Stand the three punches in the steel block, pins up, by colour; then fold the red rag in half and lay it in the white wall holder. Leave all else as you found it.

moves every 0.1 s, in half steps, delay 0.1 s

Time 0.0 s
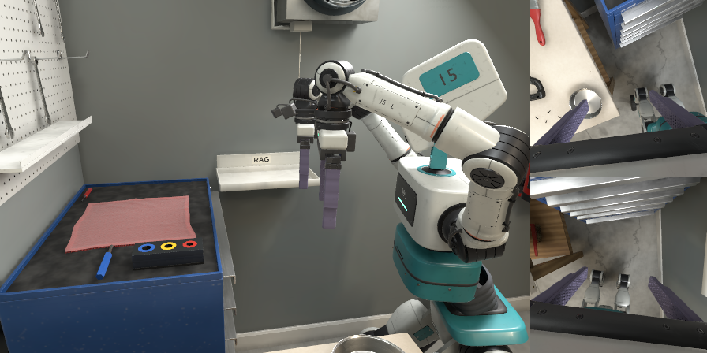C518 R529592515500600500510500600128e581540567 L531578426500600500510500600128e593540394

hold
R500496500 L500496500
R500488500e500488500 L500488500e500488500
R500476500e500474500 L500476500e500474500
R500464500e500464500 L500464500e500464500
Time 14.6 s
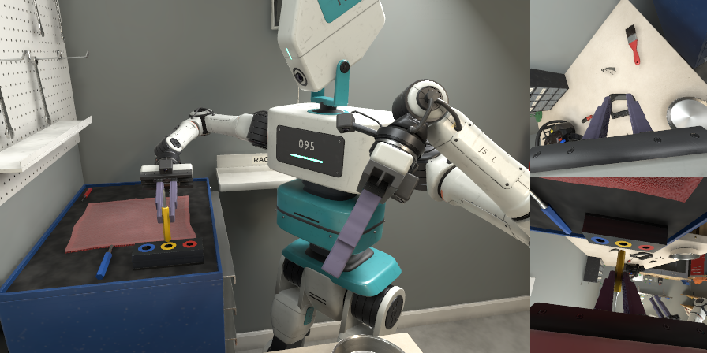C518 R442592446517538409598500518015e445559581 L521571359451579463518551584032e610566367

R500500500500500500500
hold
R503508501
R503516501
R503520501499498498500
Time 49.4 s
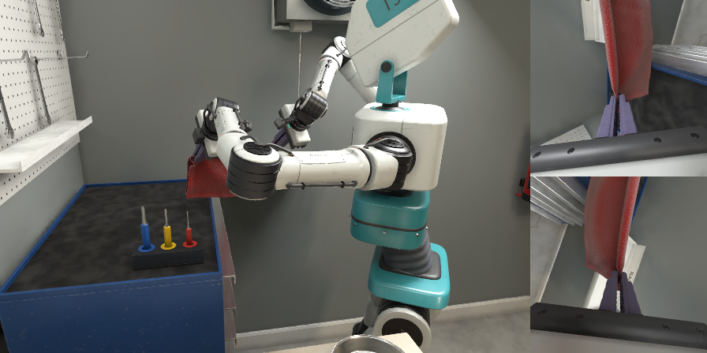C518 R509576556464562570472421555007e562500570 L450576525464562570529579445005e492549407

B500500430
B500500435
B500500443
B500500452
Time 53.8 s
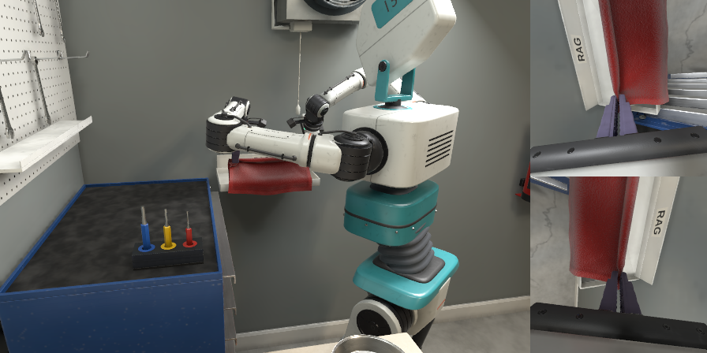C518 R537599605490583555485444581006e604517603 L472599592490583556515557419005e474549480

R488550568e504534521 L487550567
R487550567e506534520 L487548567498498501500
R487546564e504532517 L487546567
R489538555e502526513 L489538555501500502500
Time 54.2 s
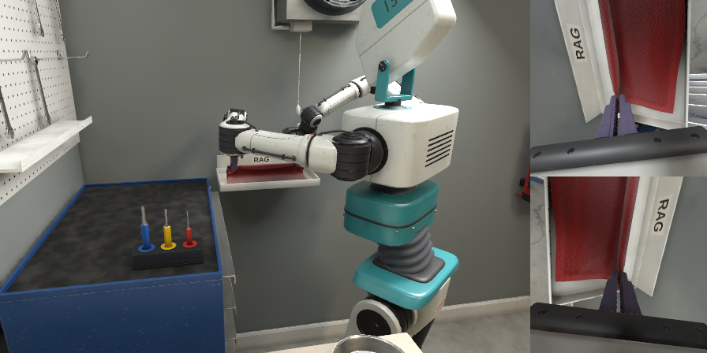C518 R534611620490583555485444581006e605525607 L469611607490583555515556419005e481555495

R493528543500498500520e501520509 L492528542501500502521
R494514523 L493516522
R497506507 L497506507
hold
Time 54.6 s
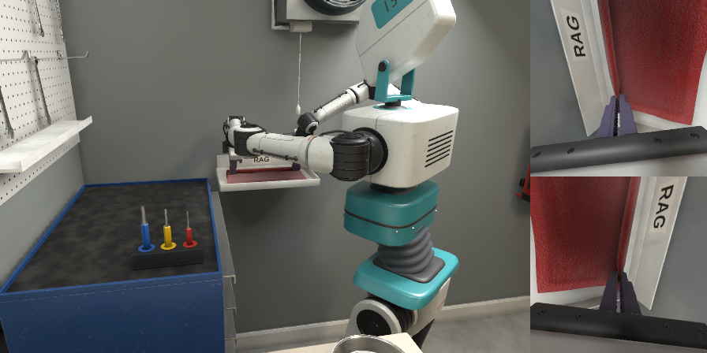C518 R533617629490583555484444581006e605529609 L467617617490583555515556419005e489559506

hold
hold
L500502500
hold
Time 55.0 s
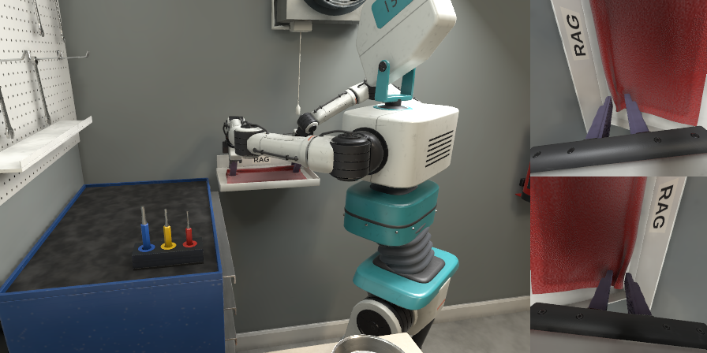C518 R533617629490583556484444581026e605529609 L467617617489583555515556419026e489559506

hold
R503482486 L504482488502500499500
R506462472503500501500 L506460472503500501500
R509446456 L508444454503500501500
R510438443506500501500 L512440442503500501500
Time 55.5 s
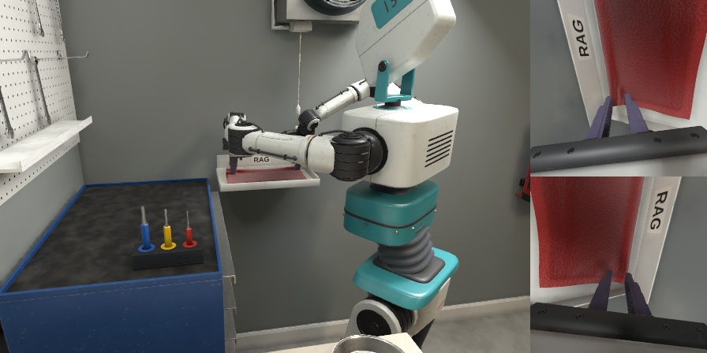C518 R534612625489582556484443580026e606527609 L468611613489582556515558420026e485557501

R512438432506500501500e495454474 L512440432506500501500
R514442423506502501500e490454471 L514442423504502499500
R515444421504502499500e486458468 L515442421504502499500
R514446423504500499500e485460467 L516444422504500499500
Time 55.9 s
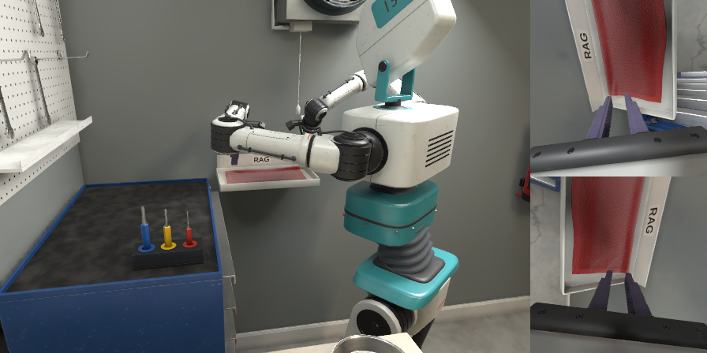C518 R536598609488579560485439578026e605518604 L470598597488579560514561422026e476551484

R515450428506500501500e487462466 L516450427504500499500
R513456433 L515454432504500499500
R511464447502502499500 L511464447e493482442
R507474464502502499500 L507474464502502499500
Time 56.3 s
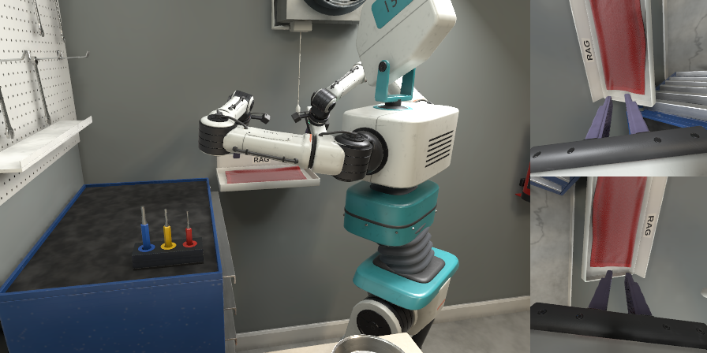C518 R540587593488577562486436576026e603509596 L474587581487577563514564425026e471547467

R502488482 L505488482
R499498496500500500500 L501496494500500500500
hold
hold
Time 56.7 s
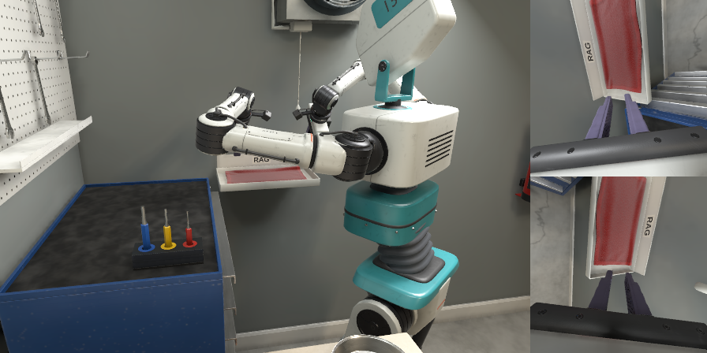C518 R540585590488577563486436575026e601507593 L475585577488576563514565425026e471545461

hold
hold
hold
hold
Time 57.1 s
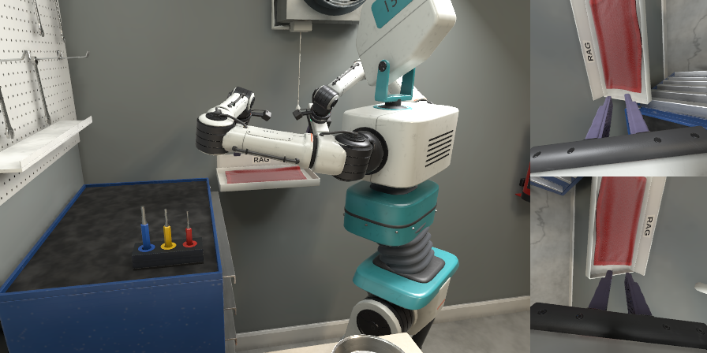C518 R540585590488577563486436575026e601507593 L474585577488576563514564425026e471545461

hold
hold
hold
hold
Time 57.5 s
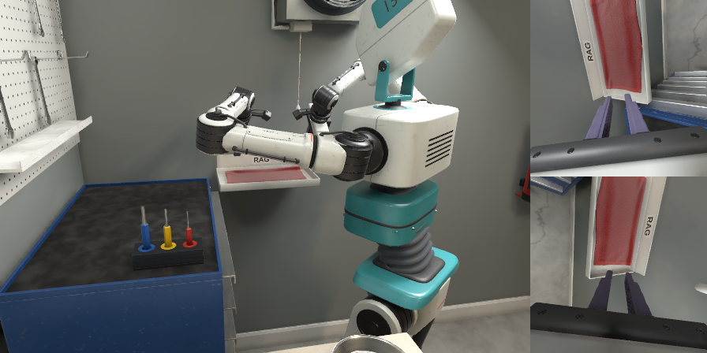C518 R540585590488577563486436575026e601507593 L474585577488576563514564425026e471545461

done
